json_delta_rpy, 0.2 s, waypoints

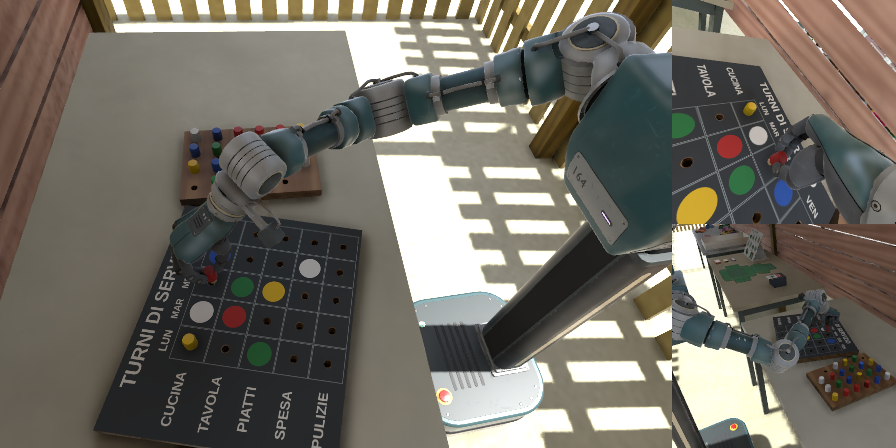R 679 -47 72, 0 0 -100, 95 32 0, 12, tips 15 32 124, 23 59 125, 6 59 125, -10 43 56, -22 41 51. Base. Camera 574 315 715, -16 -55 -82, -98 18 7

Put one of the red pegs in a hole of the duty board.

{"arm": {"position": {"x": 0.1, "y": -0.2, "z": -2.0}, "rotation": {"roll": 0.1, "pitch": -0.1, "yaw": -0.1}, "grip": 0.00, "thumb": {"thumb_x": 1.0, "thumb_y": 9.3, "thumb_z": -2.0}, "index": {"index_x": -0.3, "index_y": -4.1, "index_z": -0.8}, "middle": {"middle_x": 0.0, "middle_y": -4.9, "middle_z": -2.0}, "ring": {"ring_x": -0.4, "ring_y": -0.3, "ring_z": 0.2}, "little": {"little_x": 0.4, "little_y": -0.2, "little_z": 0.2}}}
